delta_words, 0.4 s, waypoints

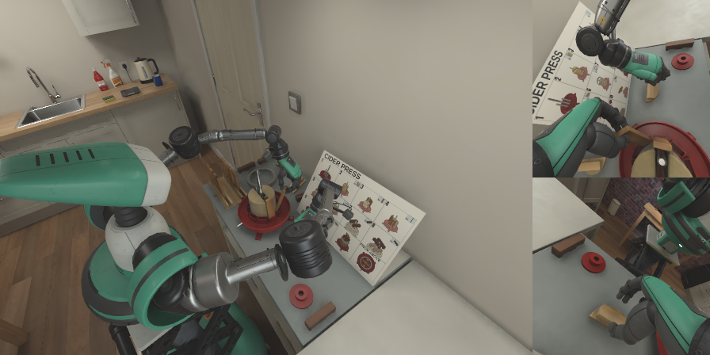R 66 756 516, 0 100 -1, -84 0 -54, 44, tips 15 18 124, 24 76 125, 6 76 125, -10 40 66, -21 38 59. L 0 645 693, -33 94 0, -88 -31 36, 6, tips 15 -36 124, 23 -57 125, 6 -57 125, -10 -43 56, -22 -41 51. Base. Camera 831, -7 64 76, 99 11 0

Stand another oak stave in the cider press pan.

R left 1 up 1 close 1t500500500i500500500m500500500r500500499l500500500 L right 6 down 6 away 3 close 6t502481493i498511496m500509496r500501500l501501501 B501500500
